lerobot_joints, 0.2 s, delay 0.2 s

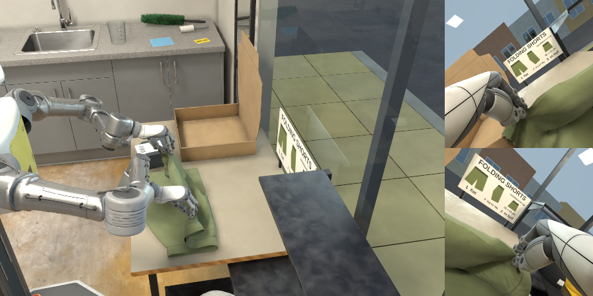R joints 80 50 -89 120 -160 91 -71, 633 -152 115, 43 -10 -90, 87 -20 44, 0, tips 17 41 135, 27 55 136, 8 57 138, -11 51 132. L joints 38 52 -57 133 -1 -80 77, 608 167 160, 43 -3 -90, -90 6 -44, 0, tips 17 -41 135, 26 -54 136, 6 -54 136, -11 -51 132. Torso joints 755. Base. Camera 474 -1244 1139, 20 80 -57, 97 -24 0
{"right_j1.pos": 80.1, "right_j2.pos": 49.7, "right_j3.pos": -89.1, "right_j4.pos": 119.7, "right_j5.pos": -160.2, "right_j6.pos": 91.2, "right_j7.pos": -70.6, "right_grip.pos": 0, "right_thumb_x.pos": 16.9, "right_thumb_y.pos": 41.1, "right_thumb_z.pos": 135.1, "right_index_x.pos": 26.7, "right_index_y.pos": 55.3, "right_index_z.pos": 136.0, "right_middle_x.pos": 8.2, "right_middle_y.pos": 56.7, "right_middle_z.pos": 138.1, "right_ring_x.pos": -11.1, "right_ring_y.pos": 51.0, "right_ring_z.pos": 131.6, "left_j1.pos": 37.7, "left_j2.pos": 51.9, "left_j3.pos": -57.0, "left_j4.pos": 132.6, "left_j5.pos": -1.2, "left_j6.pos": -80.2, "left_j7.pos": 76.8, "left_grip.pos": 0, "left_thumb_x.pos": 16.9, "left_thumb_y.pos": -40.8, "left_thumb_z.pos": 134.6, "left_index_x.pos": 25.5, "left_index_y.pos": -53.6, "left_index_z.pos": 135.6, "left_middle_x.pos": 5.8, "left_middle_y.pos": -54.3, "left_middle_z.pos": 136.4, "left_ring_x.pos": -11.0, "left_ring_y.pos": -51.3, "left_ring_z.pos": 131.5, "t1.pos": 755.0, "forward.pos": 0.0, "left.pos": 0.0, "turn_left.pos": 0.0}

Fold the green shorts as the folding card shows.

{"right_j1.pos": 82.0, "right_j2.pos": 50.9, "right_j3.pos": -88.3, "right_j4.pos": 117.2, "right_j5.pos": -159.8, "right_j6.pos": 87.7, "right_j7.pos": -72.7, "right_grip.pos": 0, "right_thumb_x.pos": 19.8, "right_thumb_y.pos": 65.7, "right_thumb_z.pos": 125.9, "right_index_x.pos": 22.3, "right_index_y.pos": 41.7, "right_index_z.pos": 130.7, "right_middle_x.pos": 6.0, "right_middle_y.pos": 43.8, "right_middle_z.pos": 131.4, "right_ring_x.pos": -11.1, "right_ring_y.pos": 51.8, "right_ring_z.pos": 131.6, "left_j1.pos": 43.0, "left_j2.pos": 51.9, "left_j3.pos": -55.3, "left_j4.pos": 129.0, "left_j5.pos": 2.9, "left_j6.pos": -78.6, "left_j7.pos": 76.0, "left_grip.pos": 0, "left_thumb_x.pos": 23.8, "left_thumb_y.pos": -87.2, "left_thumb_z.pos": 107.8, "left_index_x.pos": 17.4, "left_index_y.pos": -27.0, "left_index_z.pos": 121.3, "left_middle_x.pos": 5.2, "left_middle_y.pos": -38.0, "left_middle_z.pos": 127.0, "left_ring_x.pos": -11.0, "left_ring_y.pos": -51.3, "left_ring_z.pos": 131.6, "t1.pos": 754.3, "forward.pos": 0.0, "left.pos": 0.0, "turn_left.pos": 0.0}
